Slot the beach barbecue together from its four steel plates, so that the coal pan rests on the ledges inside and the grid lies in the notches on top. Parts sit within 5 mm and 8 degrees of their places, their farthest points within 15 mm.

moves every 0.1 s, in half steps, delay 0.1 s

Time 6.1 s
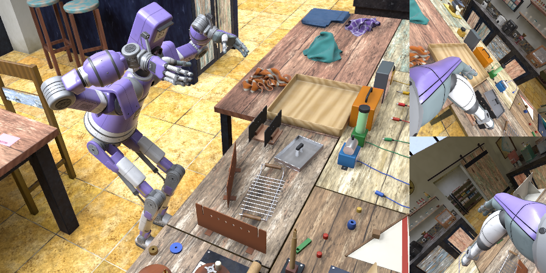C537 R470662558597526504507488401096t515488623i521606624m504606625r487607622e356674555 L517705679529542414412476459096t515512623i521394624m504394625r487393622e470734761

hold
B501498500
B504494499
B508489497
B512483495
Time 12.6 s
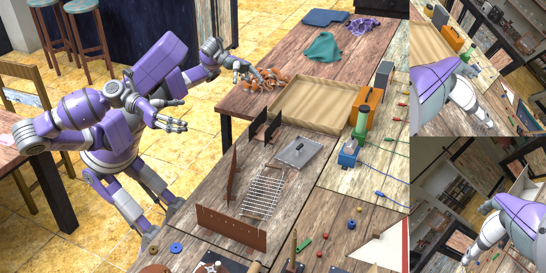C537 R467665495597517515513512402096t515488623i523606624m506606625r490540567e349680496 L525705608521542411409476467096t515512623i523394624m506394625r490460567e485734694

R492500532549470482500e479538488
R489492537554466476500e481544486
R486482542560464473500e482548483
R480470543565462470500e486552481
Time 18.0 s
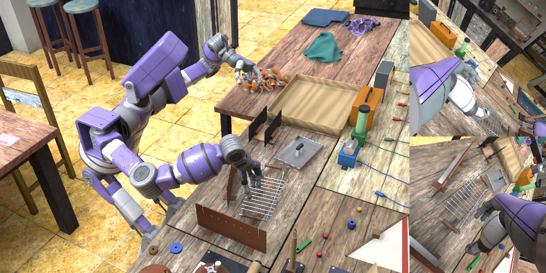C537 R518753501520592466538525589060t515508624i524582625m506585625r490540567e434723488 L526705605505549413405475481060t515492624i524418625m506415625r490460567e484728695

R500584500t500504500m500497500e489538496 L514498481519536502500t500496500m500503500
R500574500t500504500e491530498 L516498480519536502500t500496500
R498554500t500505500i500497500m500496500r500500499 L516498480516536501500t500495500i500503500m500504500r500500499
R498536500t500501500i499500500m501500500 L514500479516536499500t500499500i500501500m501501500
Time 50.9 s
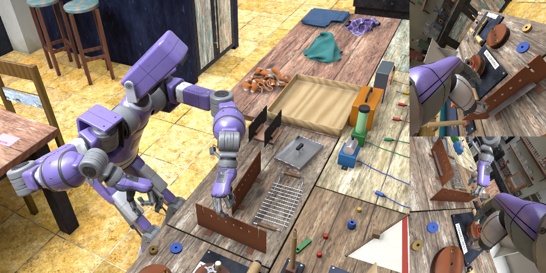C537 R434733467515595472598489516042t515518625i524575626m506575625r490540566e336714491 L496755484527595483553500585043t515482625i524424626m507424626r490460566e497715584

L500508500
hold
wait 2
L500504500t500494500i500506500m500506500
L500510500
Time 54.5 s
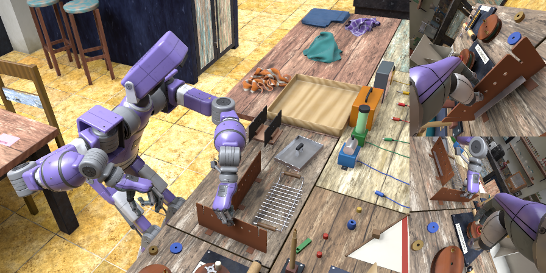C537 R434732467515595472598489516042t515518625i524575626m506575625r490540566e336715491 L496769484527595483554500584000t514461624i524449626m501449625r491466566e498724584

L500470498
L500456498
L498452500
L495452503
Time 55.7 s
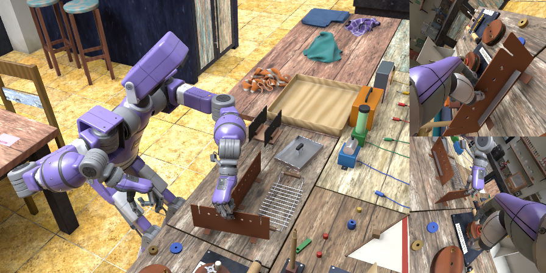C537 R434732467515595472598489516042t515518625i524575626m506575625r490540566e337715491 L496761484527595483554500584000t517460624i525445627m502451625r491467567e498720584

L493436536500522500500e516476529
L494416548498530500500e521468532
L491406555498536500500e519462533
L492406559500538502500e514462530
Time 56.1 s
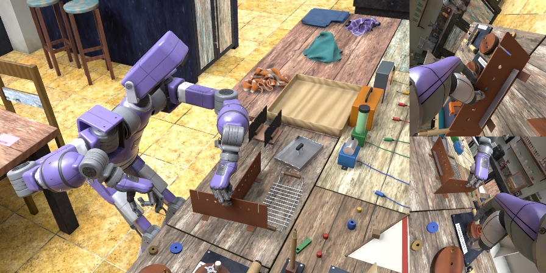C537 R434733467515595472598489516042t515518625i524575626m506575625r490540566e337715491 L495747493523595477570500571000t518460624i525445627m502451625r491467567e502715591

L490406559500538502500
L492420561500540502500
L492440559500540500500
L494464558502538500500
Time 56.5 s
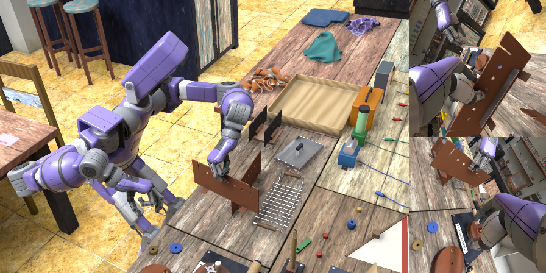C537 R434732467515595472598489516042t515518625i524575626m506575625r490540566e336715491 L494733504515595471587501549000t518460624i525445627m502451625r491467567e505710596

L491478557502538502500
L492488559500538502500
L492490559500540502500
L492492561500540502500e510502518
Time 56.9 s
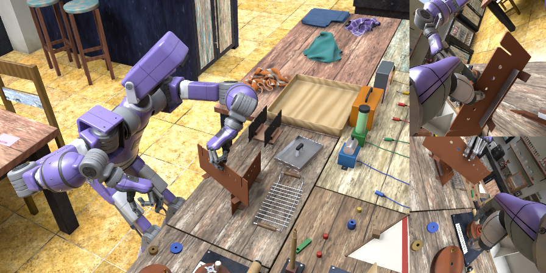C537 R434733467515595472598489516042t515518625i524575626m506575625r490540566e336715491 L492732515507595469597501524000t518460624i525445627m502451625r491467567e507713600

L492492559500540502500
L494492558500538500500
L493490557502538500500
L493490557502538500500
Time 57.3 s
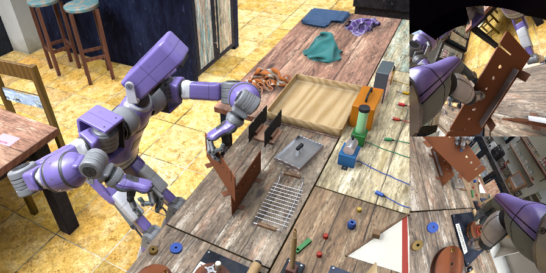C537 R434733467515595472598489516042t515518625i524575626m506575625r490540566e336715491 L491732527497595468600502496000t518460624i525445627m502451625r491467567e509714604

L493492557500538502500
L491498557500538502500
L493506557500538500500e507506515
L493526557502540500500e507518525
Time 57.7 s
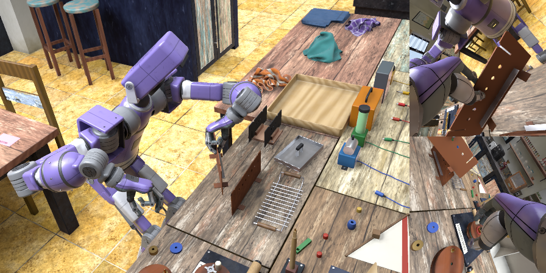C537 R434733467515595472598489516042t515518625i524575626m506575625r490540566e336715491 L489732537489594469596502473000t518460624i525445627m502451625r491467567e510716606

L493548557502540500500e510516529
L493566557500540500500e512516536
L493574555500538502500e510518539
L494578550500534502500e509514533
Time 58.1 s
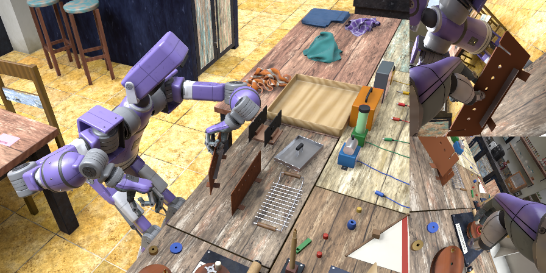C537 R434732467515595472598489516042t515518625i524575626m506575625r490540566e336715491 L488747550480594474583502444000t518460624i525445627m502451625r491467567e513722614

L495576544500530500500e507514531
L497570533502522500500e504518520
L498552521502514500500e500522512
L498530511e499518506
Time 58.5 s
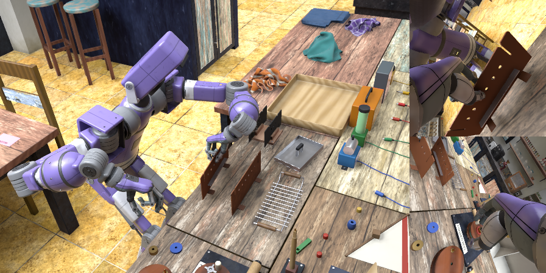C537 R434732467515595472598489516042t515518625i524575626m506575625r490540566e336715491 L487762556476594478573503432000t518460624i525445627m502451625r491467567e513725618

L499510504500502500500e500504502
L500498502e500498502
Le500498502
hold
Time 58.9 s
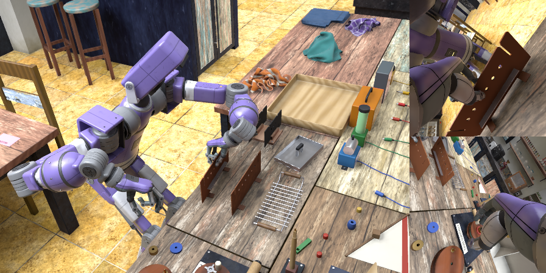C537 R434732467515595472598489516042t515518625i524575626m506575625r490540566e336715491 L487766557475594478572503431000t518460624i525445627m502451625r491467567e513728619

hold
L500490500500502498500
L500490500500506498500
L500492500500508498500e500486490
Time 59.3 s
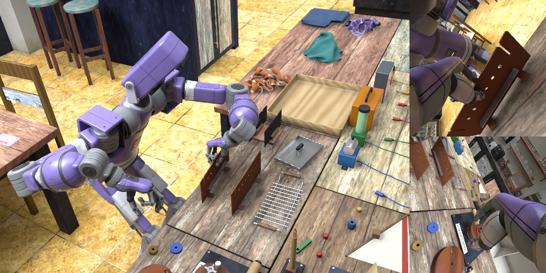C537 R434732467515595472598489516042t515518625i524575626m506575625r490540566e336715491 L487766557476595478571503430000t518460624i525445627m502451625r491467567e513728619

L500494500502510498500e500480488
L500498500502508498500e499482494
L500498502500506498500e500488498
L500500502e500494502
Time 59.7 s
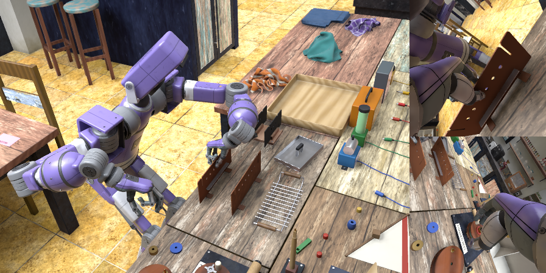C537 R434732467515595472598489516042t515518625i524575626m506575625r490540566e336714491 L487768557475595481567502426000t518460624i525445627m502451625r491467567e513726617

L500498502e500496502
Le500496502
hold
hold
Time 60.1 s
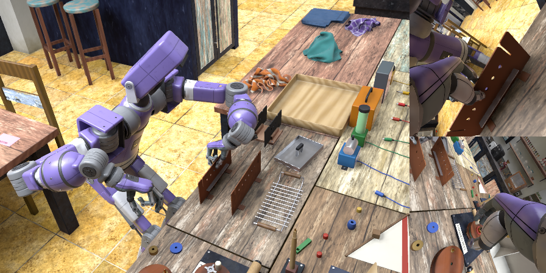C537 R434733467515595472598489516042t515518625i524575626m506575625r490540566e336714491 L487769557475595480567502425000t518460624i525445627m502451625r491467567e513726617

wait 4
L498490502
hold
hold
hold
L500498500t500485494i498507498m502505497
Lt501500500i500500501m500501500
Lt500501500i500499500m499499500
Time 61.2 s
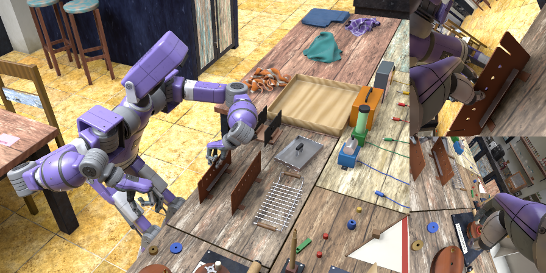C537 R434732467515595472598489516042t515518625i524575626m506575625r490540566e336714491 L487769557475595480567502425000t518460624i525444627m502451625r491467567e513726617

L500496502t500501500i500499500m499499500
L500492502t499501499i500498499m499498499
L500486502t499502500i499497500m499497500e502486498
L500468502t498509500i499492499m501490500r500496500e502476498
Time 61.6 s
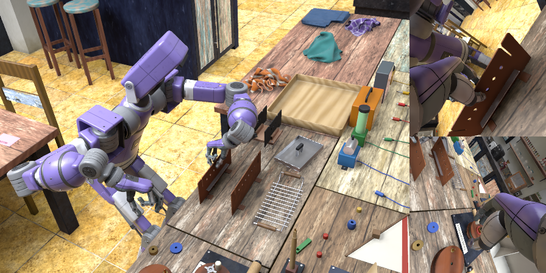C537 R434733467515595472598489516042t515518625i524575626m506575625r490540566e336715491 L487767557475595480567502425003t518463624i525441627m501448625r491467567e513725617

L500452502502498500500t498514500i499489499m502484501r499495501
L504442507502490500500t498517500i499486499m502481501
L509444514502482498500i500489499m503485500r499496499
L513460524502472498500t499506500m503492500
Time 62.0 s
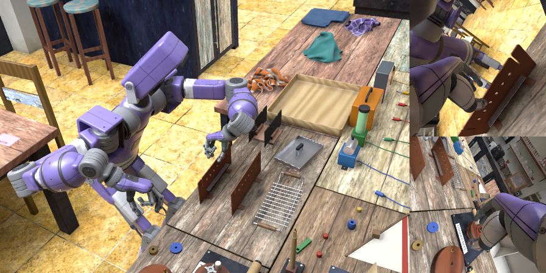C537 R434732467515595472598489516042t515518625i524575626m506575625r490540566e337715491 L487757558477595480570502428034t516478624i524428626m503430626r490463568e513721618

L516476529502466498500i500498500r500498499e507486554
L519490533502462500500e505488564
L519496533504462499500m501499500
L519500533504462499500
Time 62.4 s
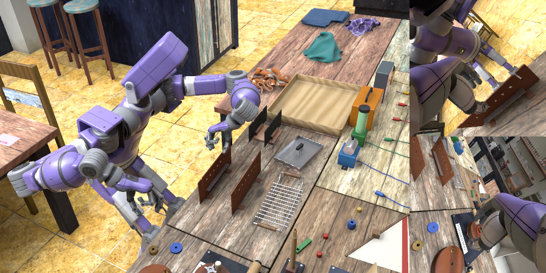C537 R434732467515595472598489516042t515518625i524575626m506575625r490540566e336714491 L491753565485596476587502450042t515482624i524425625m506425626r490460566e515717631

L519502533504462499500
L519500533504460497500
L519500533504460499500
L519500533504462499500
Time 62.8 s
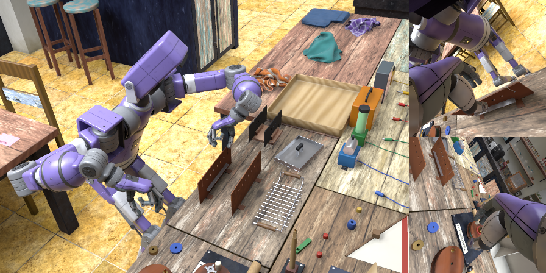C537 R434732467515595472598489516042t515518625i524575626m506575625r490540566e336714491 L495753571492597476596501473042t515482624i524425625m506424626r490460566e514718641

L519500531502462500500
L519500531502462500500e486496560
L519500533504462499500e484494559
L517498531504462501500e482492553
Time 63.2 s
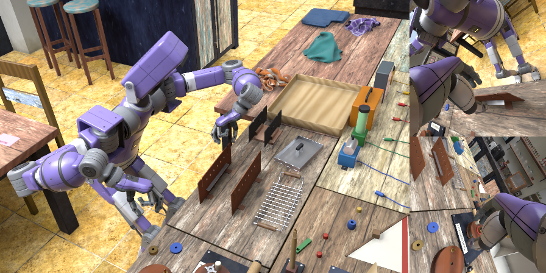C537 R434733467515595472598489516042t515518625i524575626m506575625r490540566e336715491 L499753577499597476600501500042t515482624i524425625m506424626r490460566e512718654

L519498531504462501500
L519500533504460501500
L519500531504462499500
L519500531502460500500
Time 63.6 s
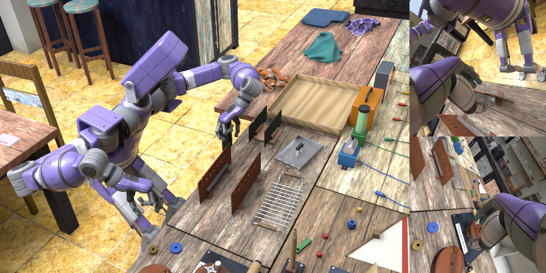C537 R434732467515595472598489516042t515518625i524575626m506575625r490540566e336714491 L504753585505598480595501531042t515482624i524425625m506424626r490460566e507717667

L519500531502462502500
L521500532503462504500
L521500530502462502500
L521500530504460501500
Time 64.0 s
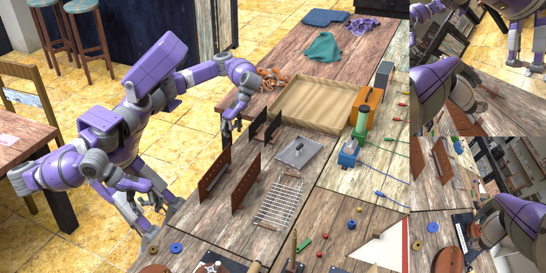C537 R434732467515595472598489516042t515518625i524575626m506575625r490540566e336714491 L508753591509598484583502556042t515482624i524425625m506424626r490460566e502718677

L519500533504460501500
L519498531503462504500
L521500530503462504500
L521500530502462502500
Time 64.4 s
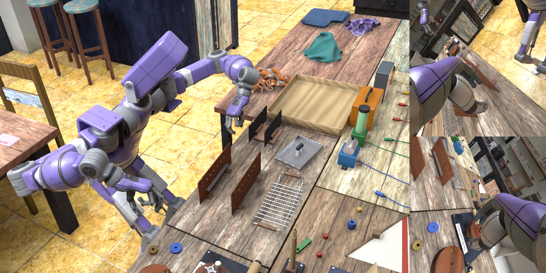C537 R434732467515595472598489516042t515518625i524575626m506575625r490540566e336714491 L512753597511599489566501575042t515482624i524425625m506424626r490460566e497718683

L521500530502462502500
L521500530500462502500
L521500532501460504500
L521500532503460504500
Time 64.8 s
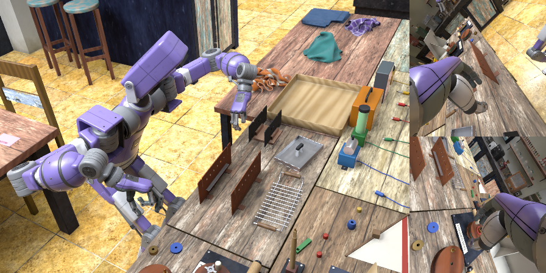C537 R434732467515595472598489516042t515518625i524575626m506575625r490540566e336714491 L516753603512599493544501590042t515482624i524425625m506424626r490460566e491719690

L521500532503462504500
L521500530501462504500
L521500530501460504500
L519500531500462502500
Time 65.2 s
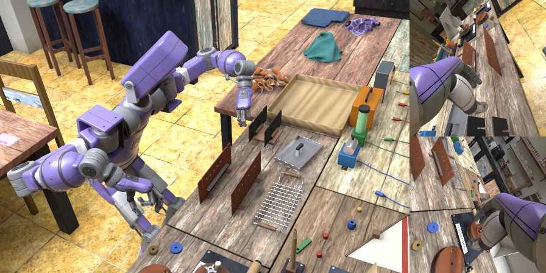C537 R434732467515595472598489516042t515518625i524575626m506575625r490540566e336714491 L520753610510599497517501599042t515482624i524425625m506424626r490460566e485719695

L521500532500462502500
L521500532501462504500
L521500530501462504500
L521500530501462504500e479508515
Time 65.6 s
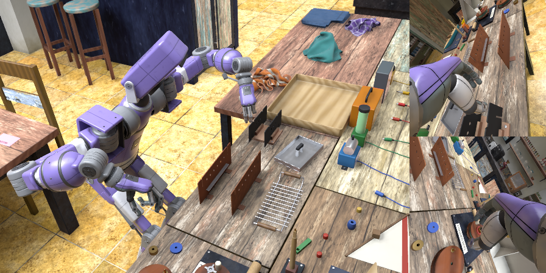C537 R434732467515595472598489516042t515518625i524575626m506575625r490540566e336714491 L525753618508600501486500599042t515482624i524425625m506424626r490460566e478720700

L521500532498460502500e481510514
L521498532498462502500
L521498532498462502500
L521500530501462504500
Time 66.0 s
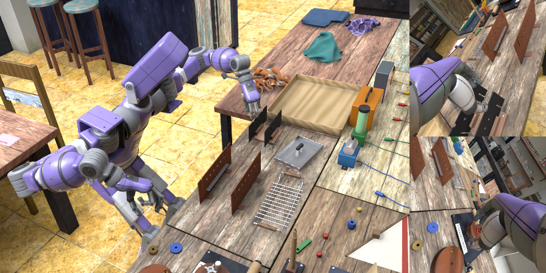C537 R434732467516595472598489516042t515518625i524575626m506575625r490540566e337715491 L529753623505600501462501593042t515482624i524425625m506424626r490460566e474721702

L521500532499460504500
L521500532498460502500
L519500533498462502500
L521500530498462502500
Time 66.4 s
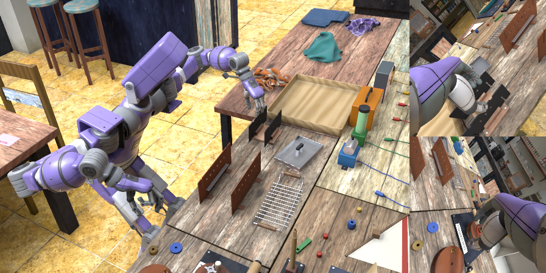C537 R434732467515595472598489516042t515518625i524575626m506575625r490540566e337715491 L533753631502600501435500576042t515482624i524425625m506424626r490460566e470721704

L521502530498462502500
L521508530498464500500e491506506
L516516527498468500500
L512526520498476500500
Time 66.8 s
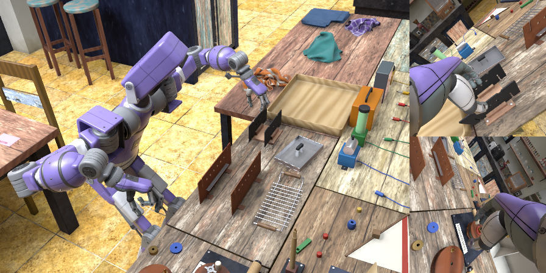C537 R434732467515595472598489516042t515518625i524575626m506575625r490540566e337715491 L537754637500600500418500557042t515482624i524425625m506424626r490460566e468722705

L506534511500486502500
L503530505
L500520502
hold
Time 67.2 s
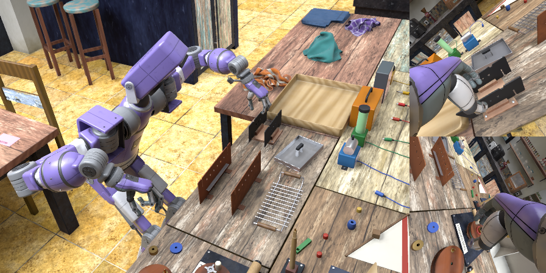C537 R434732467515595472598489516042t515518625i524575626m506575625r490540566e337715491 L538760639499600500415500552042t515482624i524425625m506424626r490460566e467722705

hold
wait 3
L502500498
hold
hold
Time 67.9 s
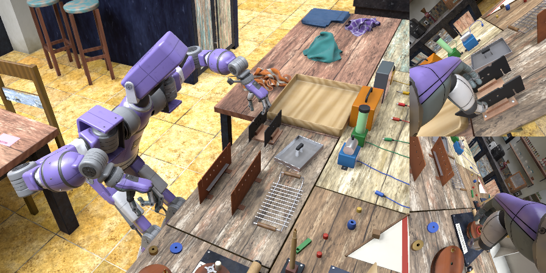C537 R434732467515595472598489516042t515518625i524575626m506575625r490540566e337715491 L538760638500600500415500552042t515482624i524425625m506424626r490460566e467722705

hold
L500504502t500497500i500503500m500503500
L500510502500498498500t500495500i500505500m500505500
L500520500i500505500m500505500
L498526500t500496500i500506500m500506500
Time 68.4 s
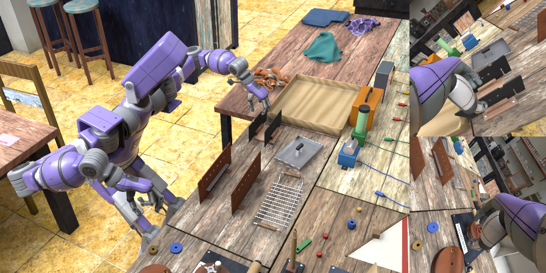C537 R434732467515595472598489516042t515518625i524575626m506575625r490540566e337715491 L538761639500600500414500552037t515479624i524428626m506427626r490460566e467722706

L500530500t500496500i500506500m500506500
L500534500t500496500i500506500m500506500
L500534500t500496500i500506500m500506500
L500530500t500496500i500506500m500506500
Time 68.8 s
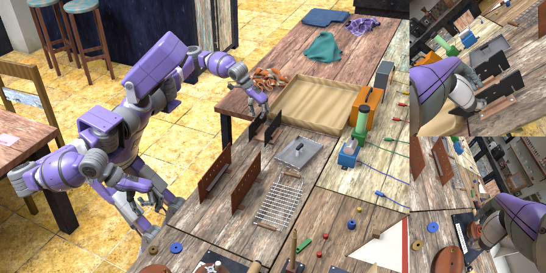C537 R434732467515595472598489516042t515518625i524575626m506575625r490540566e337715491 L538768638500600500414500551023t515474624i524436626m506435626r490460566e466721706

L500522500t500496500i500506500m500506500
L500514500t499496500i500506500m500506500
L500508500t499495500i500506500m500506500
Lt500495500i500506500m500506500
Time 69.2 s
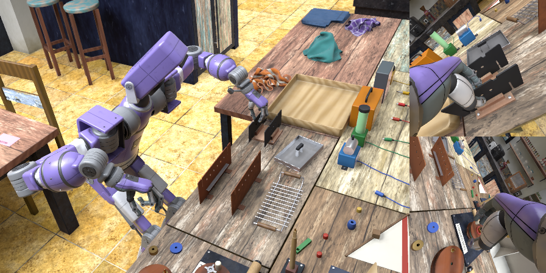C537 R434732467515595472598489516042t515518625i524575626m506575625r490540566e337715491 L538772639500600500414501551013t515470624i524442626m506442626r490460566e466721706

Lt500495500i500506500m500506500
Lt500495500
Lt500495500m500502499
Lt501494498i499504498m500504498
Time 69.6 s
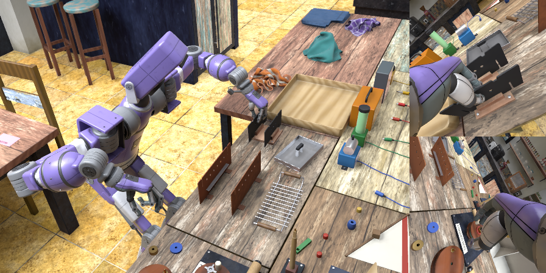C537 R434732467515595472598489516042t515518625i524575626m506575625r490540566e337715491 L538773639500600500414501551001t515464625i524449626m507449626r490460566e466721706

Lt502485494i497509496m499508495r500500497
Lt503477490i496513495m498512493
Lt503475489i496513495m498512493r500500497
Li496513494m500513493r500500497
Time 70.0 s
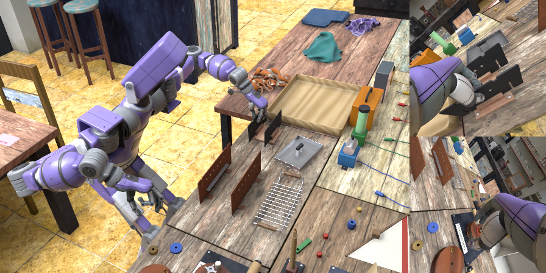C537 R434732467515595472598489516042t515518625i524575626m506575625r490540566e337715491 L538773639500600500414501551000t515463624i524450626m503450625r490460564e466721706

Lr500500497
Lr500500497
Lm500512493r500499497
hold
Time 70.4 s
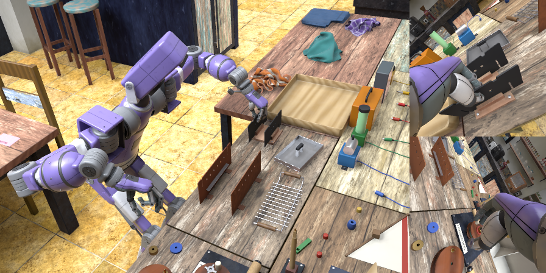C537 R434732467515595472598489516042t515518625i524575626m506575625r490540566e337715491 L538773639500600500414501551000t515462624i524450625m505450625r490460560e466721706

Lr500499498
Lt502476489m497511494r500499498
hold
Lr500502503
Lr500502503
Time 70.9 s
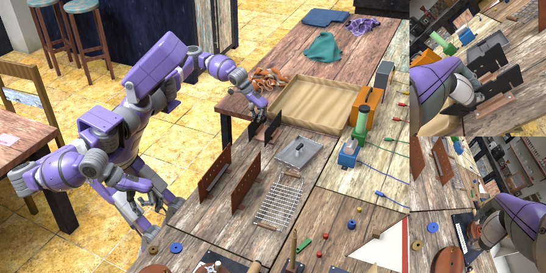C537 R434732467515595472598489516042t515518625i524575626m506575625r490540566e337715491 L538773639501600500414501551000t515463624i524450625m508450625r490459558e466721706

Lr500502503
Lr500502502
Lr500502502
Lr500502502
Lr500502502
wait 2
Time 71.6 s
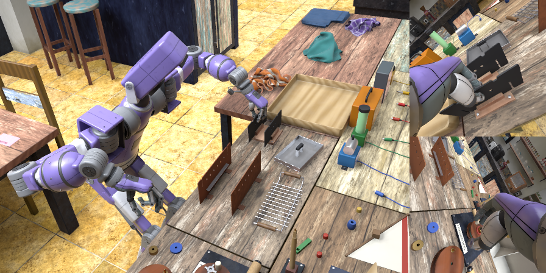C537 R434732467515595472598489516042t515518625i524575626m506575625r490540566e337715491 L538773639501600500414501551000t515463624i524450625m508450625r490464563e466721706

hold
L500492500
L500484500
L500472500e500508502
L498462500
L498456500
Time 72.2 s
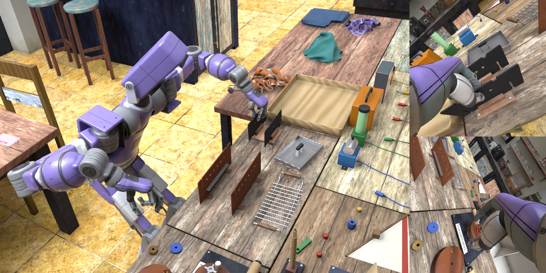C537 R434732467515595472598489516042t515518625i524575626m506575625r490540566e337715491 L538770639501600500414501551000t515463624i524450625m508450625r490464563e466722706

L500458500
L500466500
L500478500
L500488500
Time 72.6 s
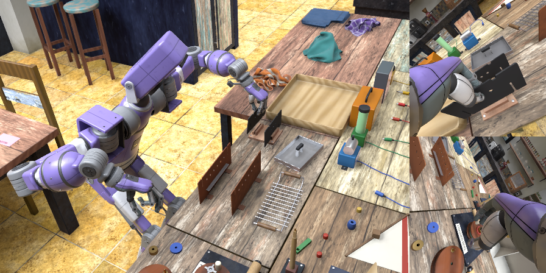C537 R434732467515595472598489516042t515518625i524575626m506575625r490540566e336715491 L538762639500600500414500551000t515462624i524450625m508450625r490464563e466722706

hold
hold
hold
L497494495
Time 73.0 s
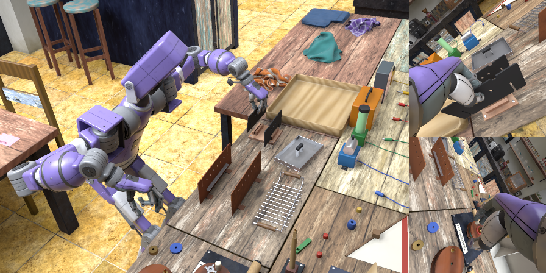C537 R434732467515595472598489516042t515518625i524575626m506575625r490540566e336715491 L538761639500600500414501551000t515462624i524450625m508450625r490464563e466722706

L494488489500504500500
L488472474500510500500
L483458459498516500500
L475442440498522498500
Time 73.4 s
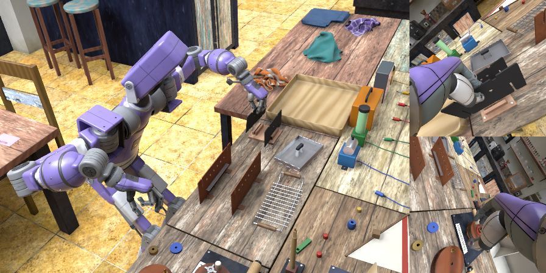C537 R434732467515595472598489516042t515518625i524575626m506575625r490540566e336715491 L537758635501600500417501555000t515462624i524450625m508450625r490464563e469721705

L466432427498528498500
L463432420500530498500
L462438418498532500500
L464456416498532500500
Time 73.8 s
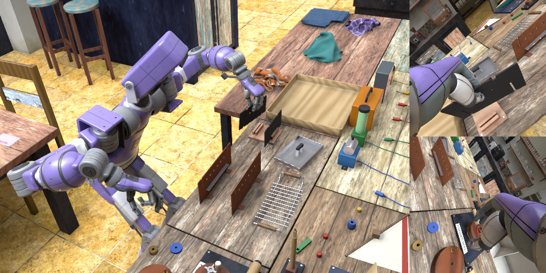C537 R434732467515595472598489516042t515518625i524575626m506575625r490540566e336715491 L531747623502600498427502568000t515462624i524450625m508450625r490464563e475720701

L464472418498532500500
L462486416498532498500
L462494418498532498500
L462496418498532498500
